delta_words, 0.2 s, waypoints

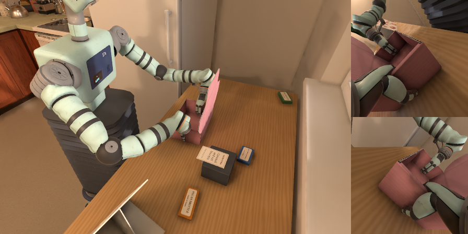R 34 700 689, -2 100 -5, 43 5 90, 3, tips 12 30 104, 17 45 104, 3 47 103. L 124 701 898, 3 100 5, 33 -6 94, 6, tips 13 -30 103, 18 -47 104, 4 -50 103. Base. Camera 1497, -1 63 77, 100 2 0

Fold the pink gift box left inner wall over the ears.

R right 0 tipaway 0 close 3t505529484i499483490m501494497 L left 1 tipaway 0 close 6t500491497i499504498m500500500 B500500500
